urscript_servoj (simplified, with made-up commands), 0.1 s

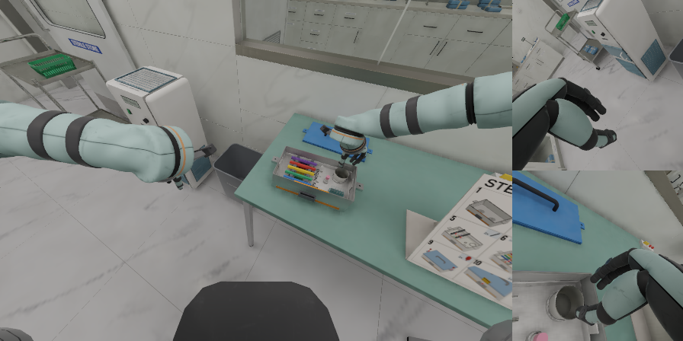R joints 111 57 -127 99 -128 84 -69, 535 -320 130, 0 0 -100, 36 -93 0, 36, tips 13 14 105, 17 62 106, 3 62 105. L joints 95 65 -79 139 129 -142 -163, 387 204 226, 0 0 -100, -64 -76 0, 24, tips 12 -21 105, 18 -57 105, 4 -57 105. Torso joints 242. Base. Head 0 44. Camera 141 0 581, 62 0 -78, 0 -100 0
right: servoj([1.9451, 0.9990, -2.2128, 1.7254, -2.2372, 1.4662, -1.2069])
right: rq_move(142)
right: set_thumb([0.013, 0.014, 0.105])
right: set_index([0.017, 0.062, 0.106])
right: set_middle([0.003, 0.062, 0.105])
left: servoj([1.6592, 1.1370, -1.3761, 2.4277, 2.2467, -2.4806, -2.8460])
left: rq_move(181)
left: set_thumb([0.012, -0.021, 0.105])
left: set_index([0.018, -0.057, 0.105])
left: set_middle([0.004, -0.057, 0.105])
set_torso([0.242])
set_base([0.000, 0.000, 0.0000])
set_head([0.0014, 0.7688])

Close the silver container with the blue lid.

right: rq_move(151)
right: set_thumb([0.013, 0.016, 0.105])
right: set_index([0.018, 0.062, 0.106])
left: rq_move(182)
set_base([0.000, 0.000, -0.0002])
